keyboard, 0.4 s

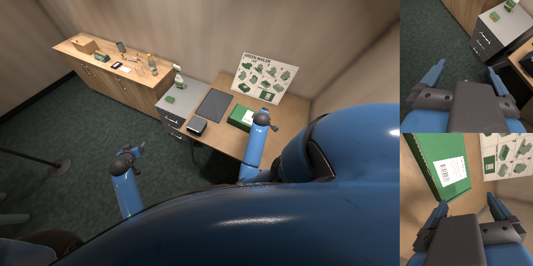R 372 671 494, 37 70 60, 37 -71 60, 94. L -358 677 293, -21 71 68, 95 0 30, 94. Base. Camera 869, 0 87 49, 100 0 0

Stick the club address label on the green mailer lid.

esc
